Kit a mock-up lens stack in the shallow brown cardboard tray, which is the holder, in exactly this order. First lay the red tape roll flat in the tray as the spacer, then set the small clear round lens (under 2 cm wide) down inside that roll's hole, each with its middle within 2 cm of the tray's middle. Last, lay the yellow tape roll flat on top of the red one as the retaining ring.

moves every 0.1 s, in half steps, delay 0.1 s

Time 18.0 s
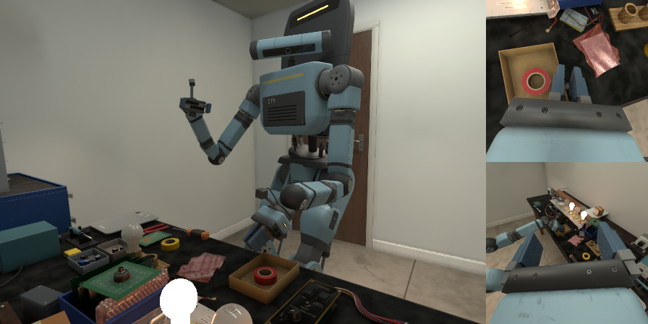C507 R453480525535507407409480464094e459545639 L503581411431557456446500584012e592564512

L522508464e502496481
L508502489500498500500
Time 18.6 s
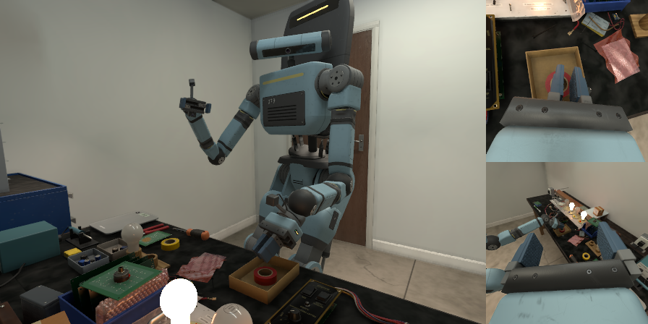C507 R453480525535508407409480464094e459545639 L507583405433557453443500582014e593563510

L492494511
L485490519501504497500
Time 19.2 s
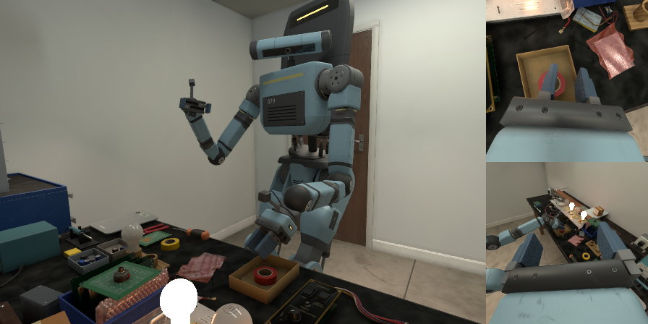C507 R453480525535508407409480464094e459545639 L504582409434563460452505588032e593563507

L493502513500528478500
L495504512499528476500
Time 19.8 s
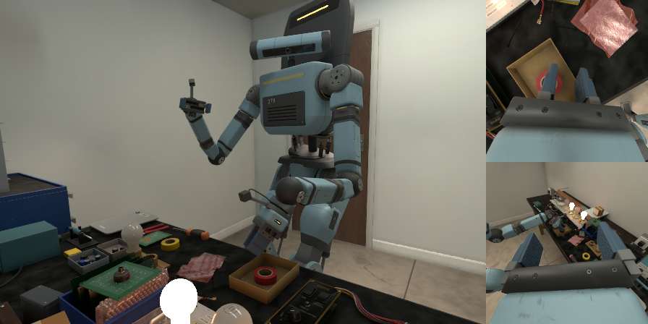C507 R453480525535508407409480464094e459544639 L502582413444580480485514598032e597559493

L497502511499528476500
L497502511502528477500
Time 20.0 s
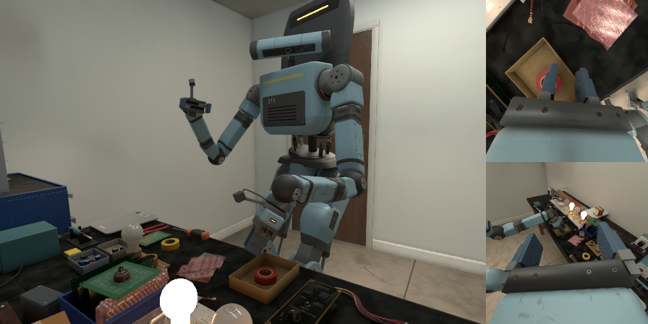C507 R454480525535508407409480464094e459544639 L502583414449585485497516599032e597557488

L497502511502528477500
L497502511499528476500
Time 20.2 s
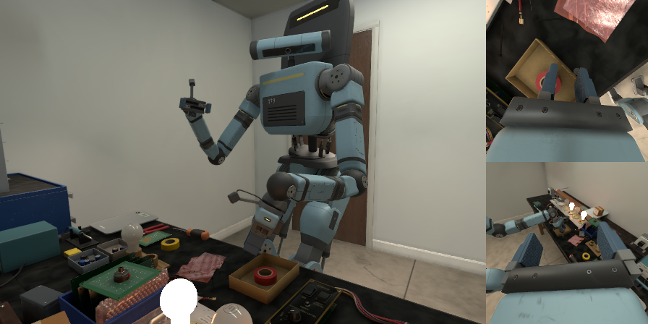C507 R453480525535508407409480464094e459544639 L501583415456589491509515598032e596555484

L498502510499528476500
L498502510500528478500
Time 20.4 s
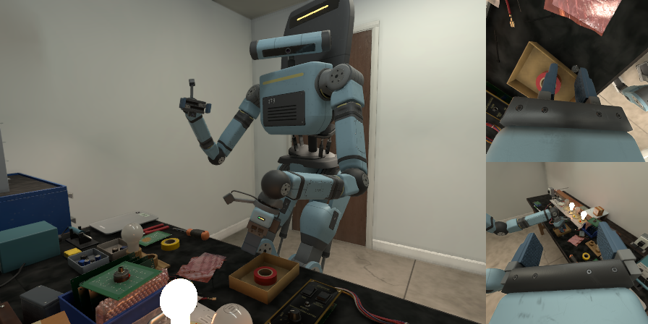C507 R453480525535508407409480464094e459544639 L501583417466594495524514596032e594553481

L497504508500528478500
L496504509499528476500
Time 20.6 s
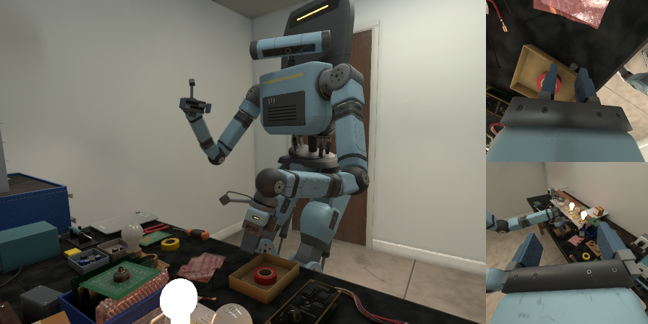C507 R453480525535508407409480464094e459544639 L501584418474596498536511593032e593552477

L497504511499528476500
L498504510500528478500
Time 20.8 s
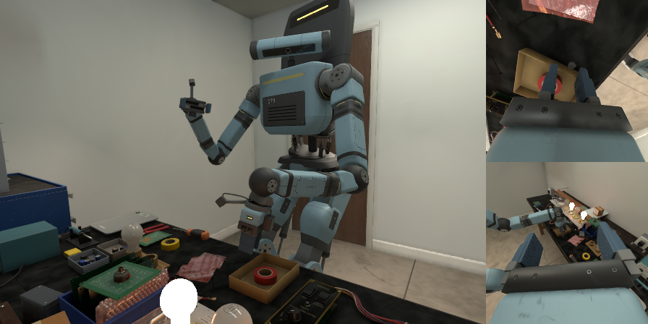C507 R453480525535508407409480464094e459544639 L500584419483598500547508588032e591550474

L497504508501526479500
L495506507500522482500
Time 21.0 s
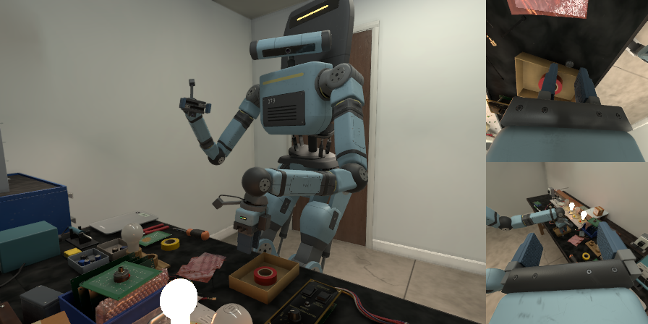C507 R453480525535508407409480464094e459544639 L500585420489599501554505584032e589548472

L496514509500514487500
L496516509
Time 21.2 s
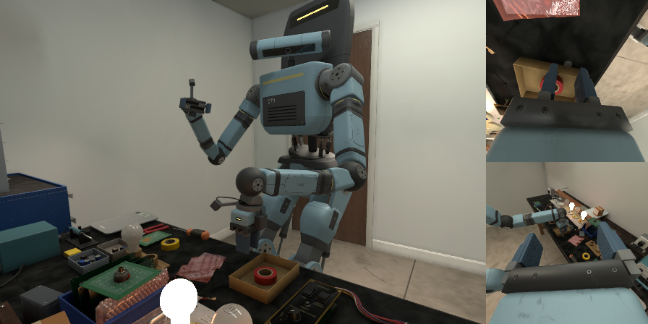C507 R453480525535508407409480464094e459544639 L499586421495600502560501580032e587547471

L496512506
L498504501500500500500
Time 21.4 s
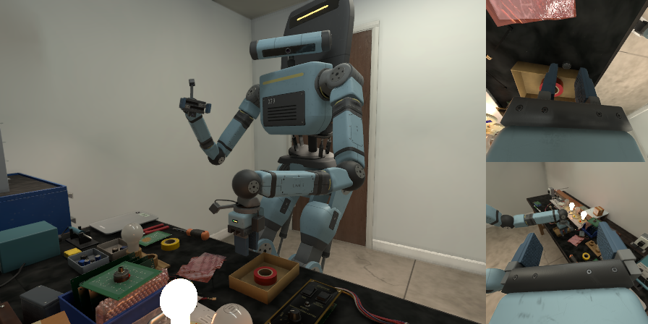C507 R453480525535508407409480464094e459544639 L499587422497600502561500579032e586547471

hold
L500500500
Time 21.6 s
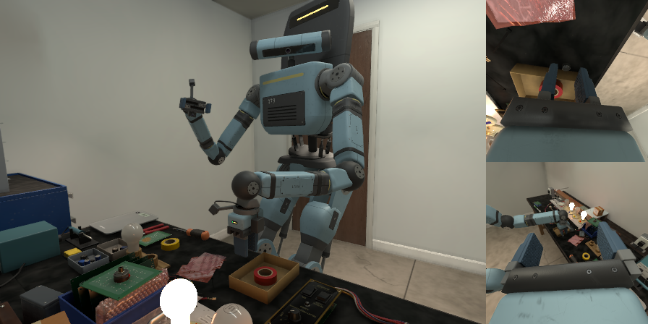C507 R453480525535508407409480464094e459544639 L499588422497600502561500579032e586547471

L500502500
L500512500
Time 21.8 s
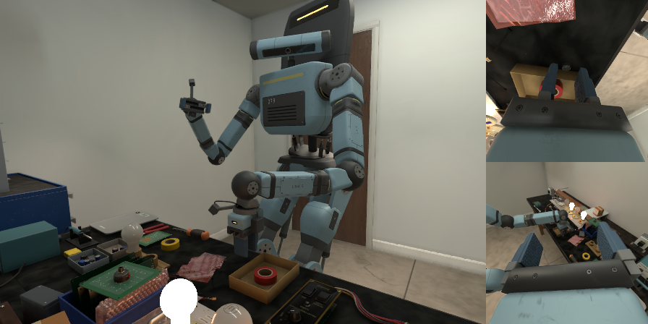C507 R453480525535508407409480464094e459544639 L499588422497600502561500579032e586547471

L501524502
L501534502
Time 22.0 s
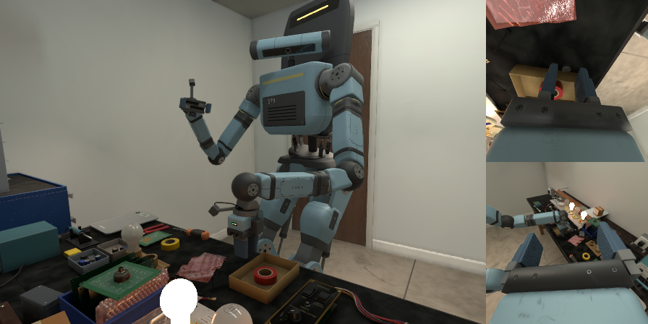C507 R453480525535508407409480464094e459544639 L499591422497600502561500579032e586547472

L500536500e500500500
L502532499
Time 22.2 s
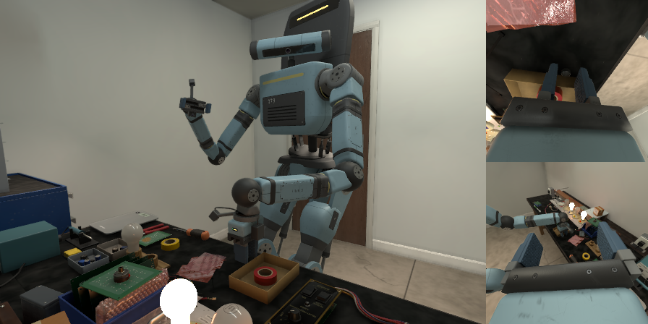C507 R453480525535508407409480464094e459544639 L499594422497600502561500579032e586547472

L502524499
L500516500
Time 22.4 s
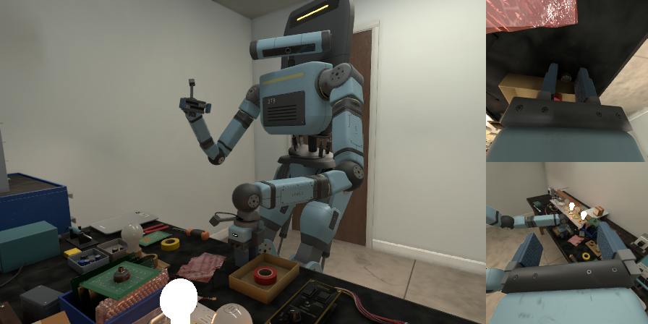C507 R454480525535508407409480464094e459544639 L499597422497600502561500579032e586547472

L500508500
hold
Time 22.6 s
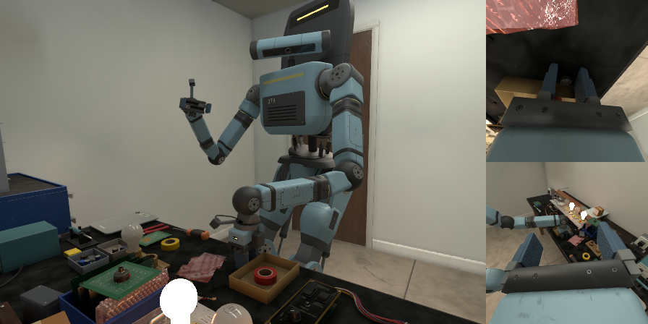C507 R453480525535508407409480464094e459544639 L499598422497600502561500579032e586548473

hold
L500500500500500500482
hold
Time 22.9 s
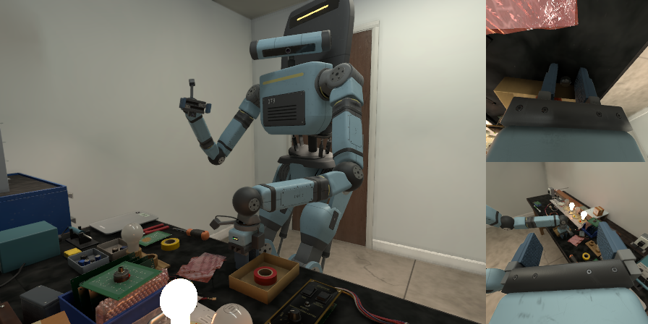C507 R453480525535508407409480464094e459544639 L499598422497600502561500579032e586548473

hold
hold
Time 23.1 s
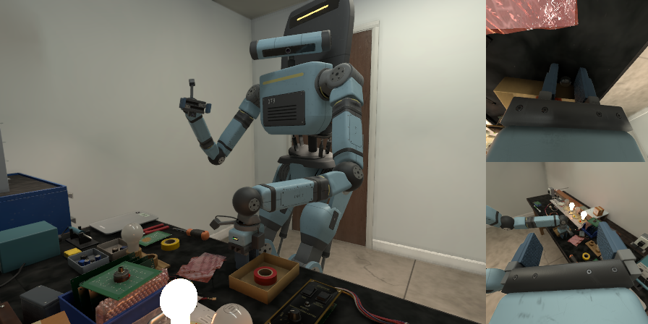C507 R453480525535508407409480464094e459544639 L499598422497600502561500579017e586548473

L500500500500500500495
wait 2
L498486501
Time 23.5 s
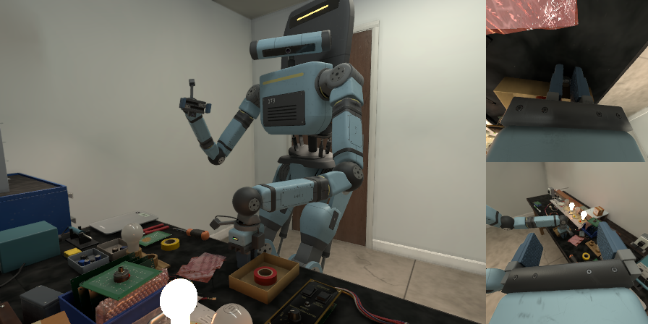C507 R453480525535508407409480464094e459544639 L499598422497600502561500579016e586548473

L498468501
L499448498500498500500
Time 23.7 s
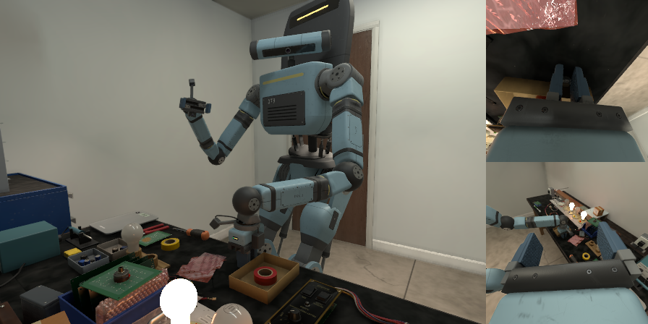C507 R453480525535508407409480464094e459544639 L499596422497600502561500579016e586547472

L503440492500494500500
L517450467500484500500
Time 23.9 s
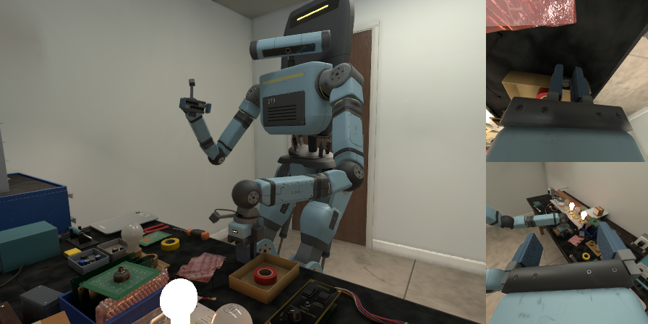C507 R453480525535507407409480464094e459544639 L499590422497600502560501580016e587547471

L533468441502474499500
L536492434502474499500
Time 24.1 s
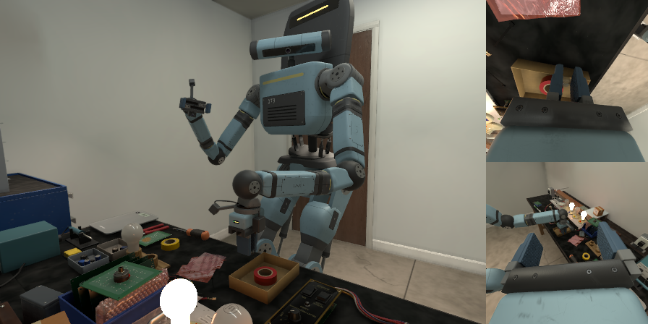C507 R453480526535507407409480464094e459544639 L501585417497600502554500584016e587545469

L532510443500480500500
L520520465498488501500
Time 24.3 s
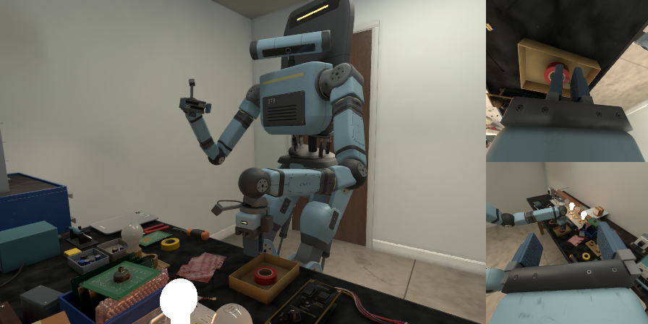C507 R454480525535508407409480464094e459544639 L505585410497600502546499589016e587544468

L511522481
L504516494
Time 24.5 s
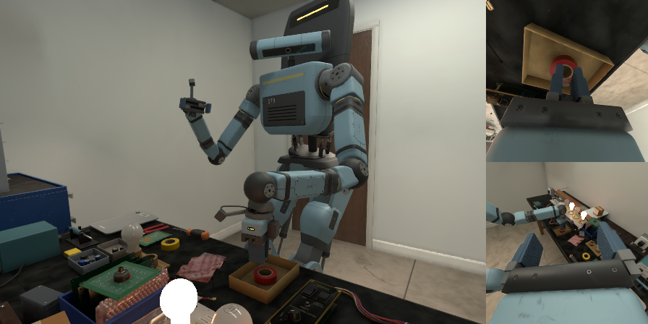C507 R453480525535508407409480464094e459544639 L507588406496600502543500590016e588544467

hold
hold
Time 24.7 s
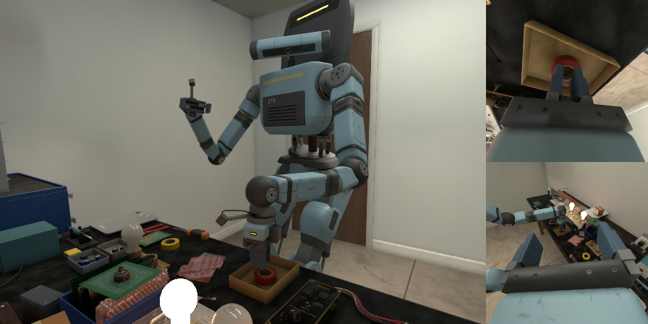C507 R453480525535508407409480464094e459544639 L508589406496600501543500590016e588544467

hold
L501508502
L501514502
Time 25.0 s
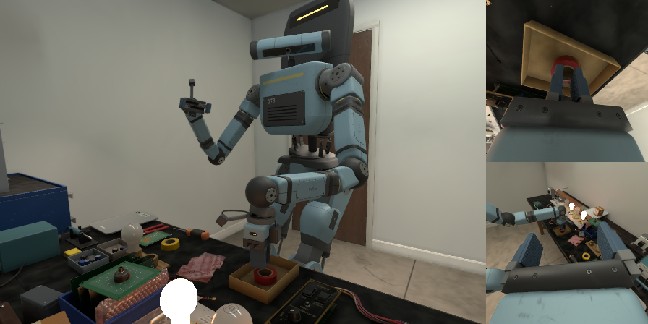C507 R454480525535508407409480464094e459544639 L507589406496600501543500590016e588544468

L503518501e503500496
L502516499
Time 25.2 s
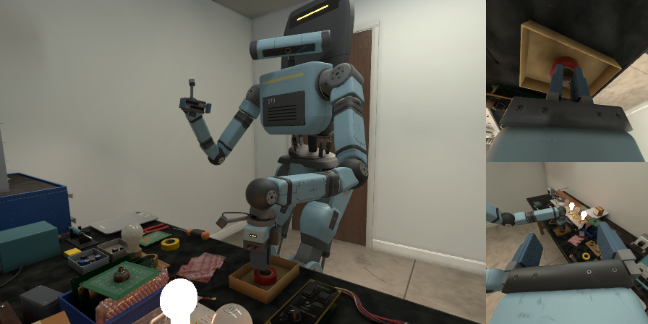C507 R453480525535508407409480464094e459544639 L508591406497600501543500590016e588544467

L502512499500498500500
L498506501500498500510
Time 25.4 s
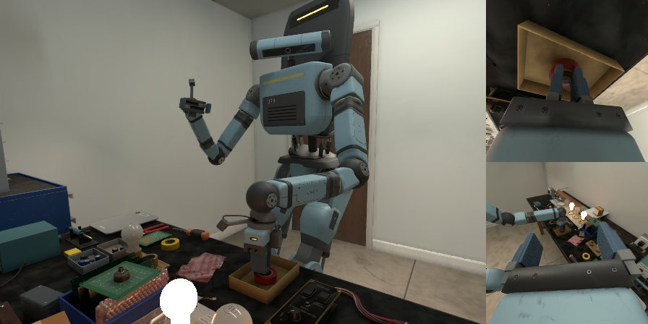C507 R454480525535508407409480464094e459544639 L508593406497600501542500591016e588544468

L498502501500500500509
hold
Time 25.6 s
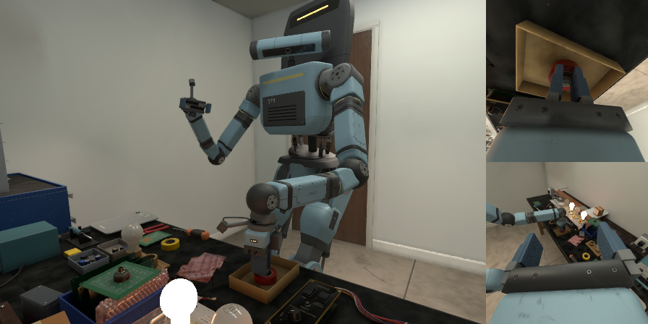C507 R453480525535508407409480464094e459544639 L508593406497600501542500591025e588545468

hold
hold
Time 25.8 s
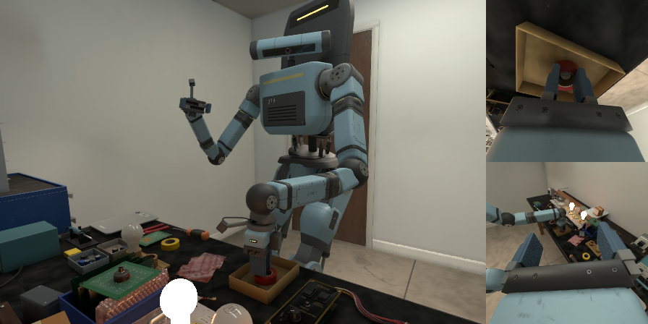C507 R453480525535508407409480464094e459544639 L508593406497600501542500591025e588544468

hold
L498484501
L494466505500500500540
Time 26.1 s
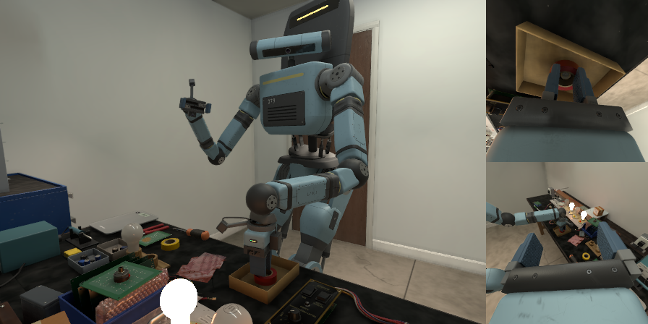C507 R453480525535508407409480464094e459544639 L508592406497600501542500591025e588544467

L477454516503498505540
L456452532504496512540
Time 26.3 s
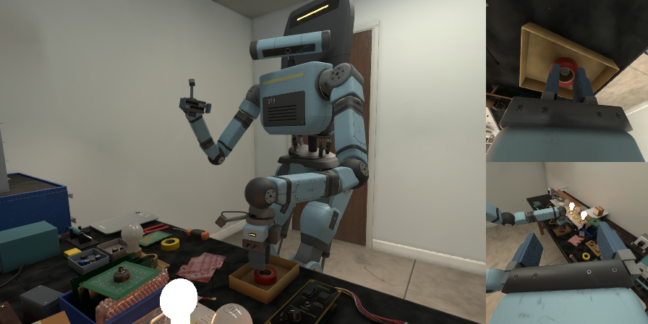C507 R454480525535508407409480464094e459544639 L505587408495600502542500591042e587544468

L434464547506494515534
L421480556506494521500
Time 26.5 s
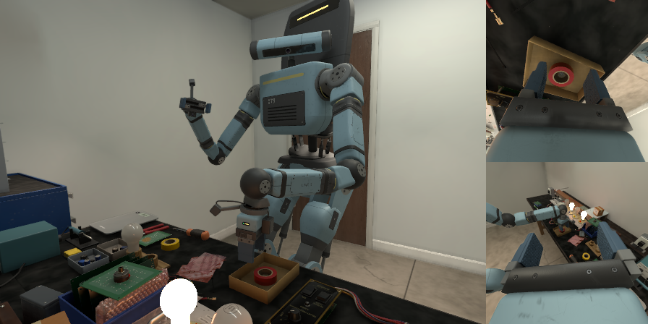C507 R454480525535508407409480464094e459544639 L496582415487599504539501592076e584545470

L412492561508492525500e463514537
L412498561509490527500e464514539
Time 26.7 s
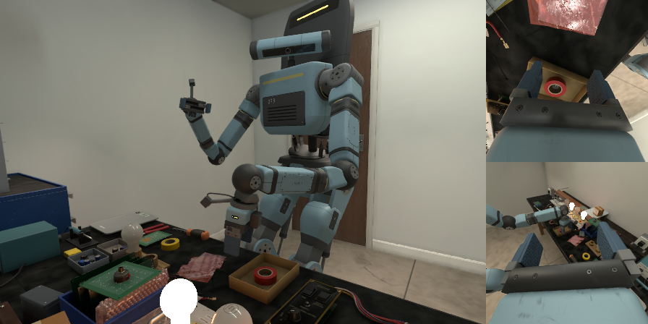C507 R453480525535508407409480464094e459544639 L489581420479598506537502593076e580547474

L412498561508490529500
L412498561509490531500
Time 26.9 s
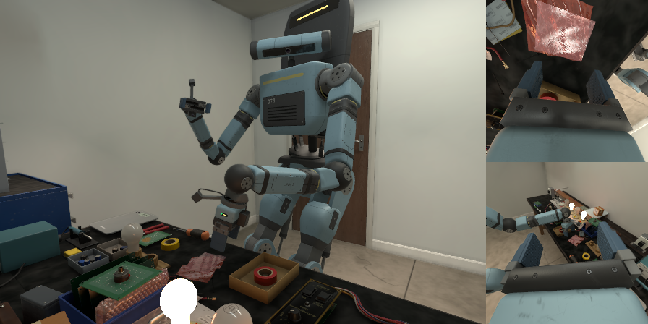C507 R454480525535508407409480464094e459545639 L479581426469595508533502594076e575549479

L411498563509490531500
L413498563509490531500
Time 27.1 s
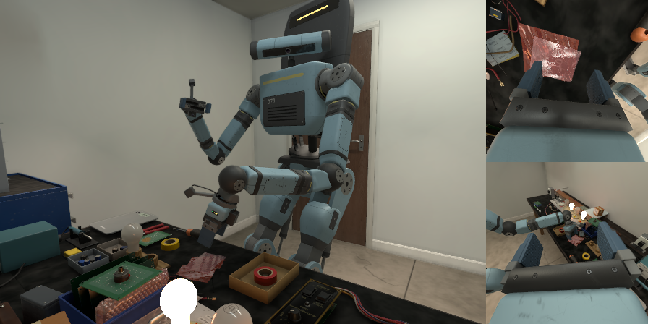C507 R453480525535508407409480464094e459544639 L469581433457590511529503596076e571550485

L412496561509492531500
L412496561508492529500
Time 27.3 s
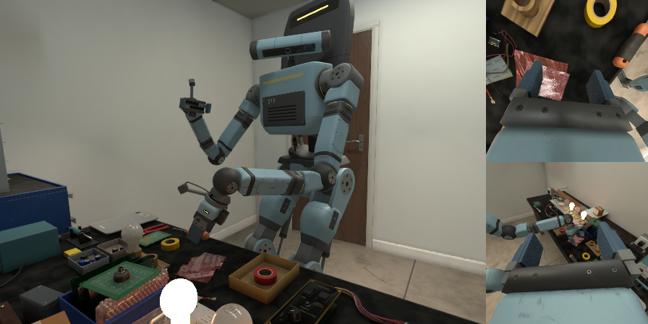C507 R453480525535508407409480464094e459544639 L460580440447584512526502597076e566551491

L414498560507490528500e462502544
L416500559509490527500e463498542
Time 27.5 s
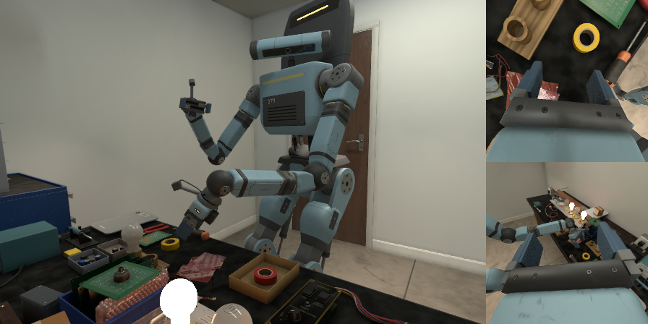C507 R453480525535508407409480464094e459545639 L450580447438577513522502598076e562551496

L424506553507494523500
L437512544504496516500
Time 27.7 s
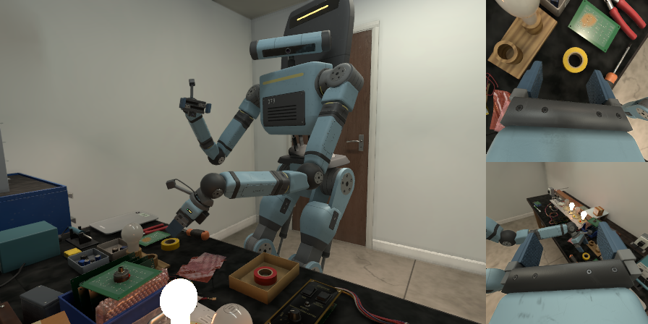C507 R453480525535508407409480464094e459544639 L440581454430570513519500598076e558551500

L457518531503496510500
L475520517
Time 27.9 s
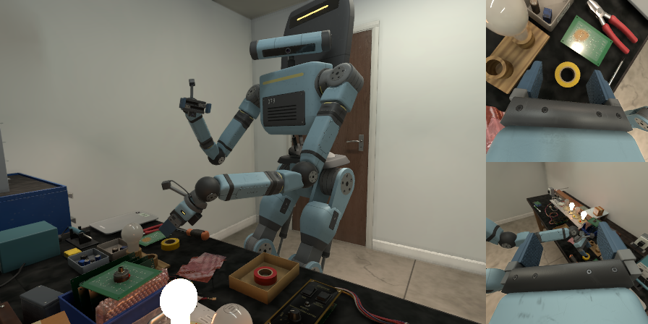C507 R453480525535507407409480464094e459544639 L436583457428568513517500598076e555550503

L492514506
hold
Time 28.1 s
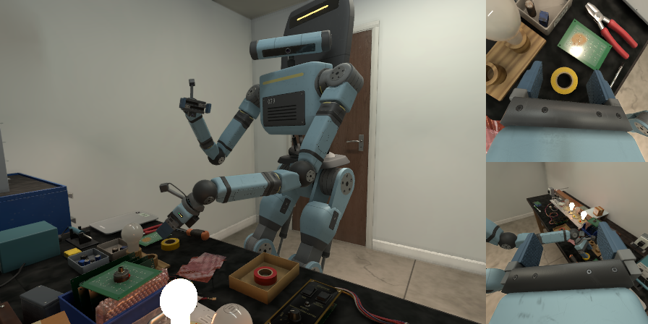C507 R453480525535508407409480464094e459544639 L435584457428568513517500598076e554549503

hold
L500500500
L500502500
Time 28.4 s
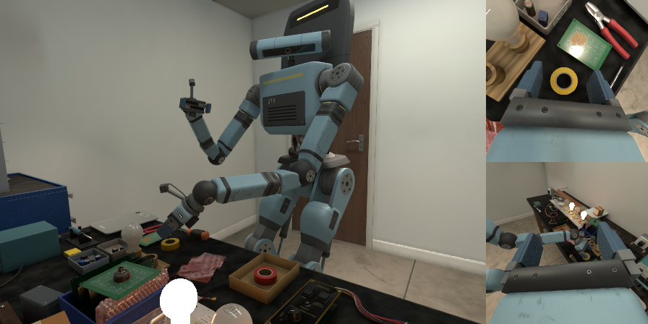C507 R453480525535508407409480464094e459544639 L435584457428568513517500598076e554550503

L498510501
L496520502
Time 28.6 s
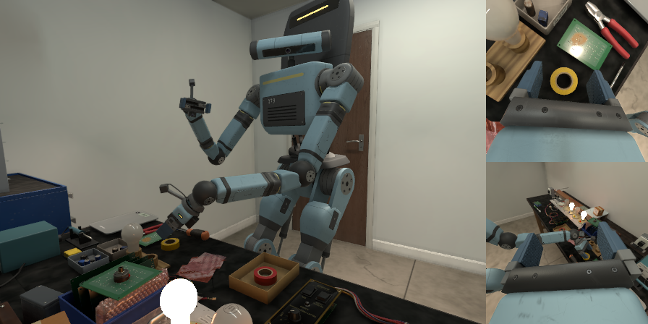C507 R454480525535508407409480464094e459544639 L435586458428568513517500598076e554549503

L494528501
L494532501
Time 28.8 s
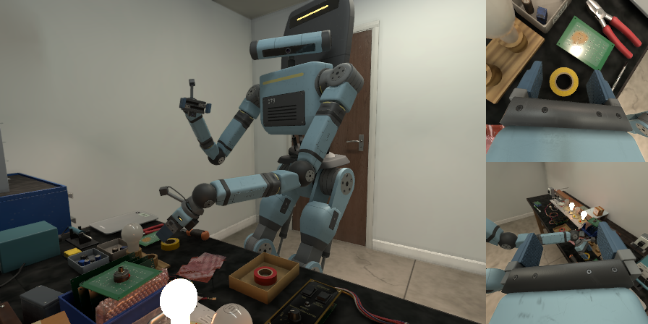C507 R453480525535508407409480464094e459544639 L434589458428568513517500598076e553549503

L496530500
L498522501
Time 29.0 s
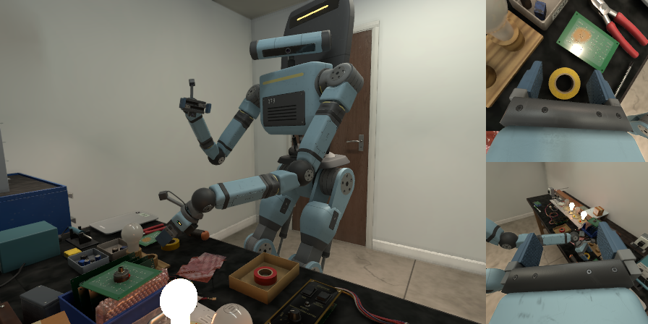C507 R453480525535508407409480464094e459544639 L433592458428568513517500598076e552548503

L500512500
L502506499
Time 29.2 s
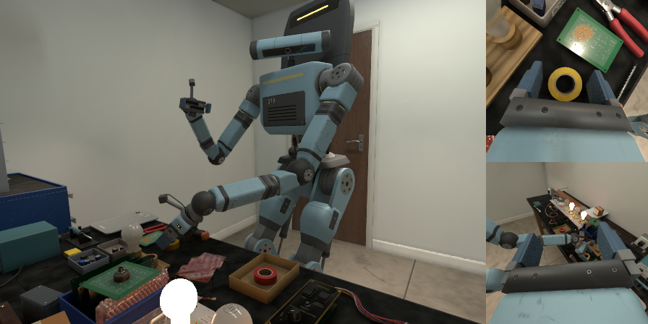C507 R453480525535508407409480464094e459544639 L434593458428568513517500598076e552548503

hold
hold
L500500500500500500476
